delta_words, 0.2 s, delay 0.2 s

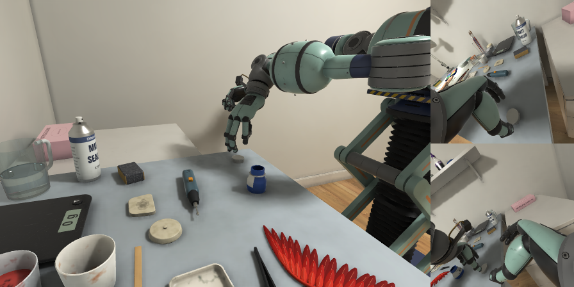R 91 160 816, 2 42 -91, -100 1 -1, 66, tips 15 6 125, 24 87 125, 6 87 126, -10 40 66. L 68 229 637, 0 100 -1, 57 1 82, 55, tips 15 -12 125, 24 -82 126, 7 -82 125, -10 -40 66. Camera 283, 0 34 94, 100 -1 0

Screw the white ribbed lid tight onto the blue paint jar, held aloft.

R left 1 down 1t500501500i500500500m500500500r500500500 L left 1 down 18 away 2 close 9t500495500i500505500m500505500r499500500
